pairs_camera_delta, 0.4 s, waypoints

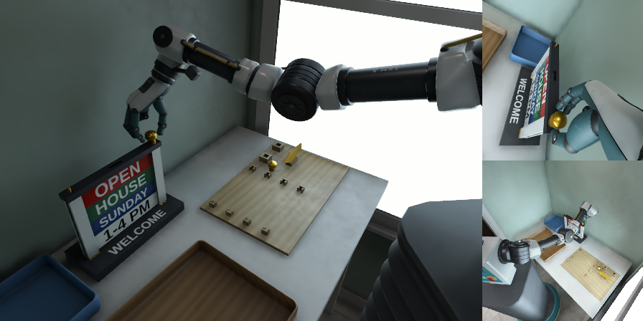R -228 -68 842, -3 81 58, -82 31 -47, 34, tips 15 22 124, 24 71 125, 6 71 125, -10 41 65, -22 39 59. Base. Camera 698, 3 -81 -58

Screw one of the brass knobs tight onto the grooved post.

position x=+0 y=+0 z=+0 rotation rx=+0.1 ry=-0.1 rz=-0.2 grip=-5 thumb thumb_x=+0 thumb_y=+4 thumb_z=+0 index index_x=+0 index_y=-5 index_z=+0 middle middle_x=+0 middle_y=-4 middle_z=+0 ring ring_x=+0 ring_y=-1 ring_z=+1 little little_x=+0 little_y=+0 little_z=+0 | base forward=+0 left=+0 turn_left=+0.0
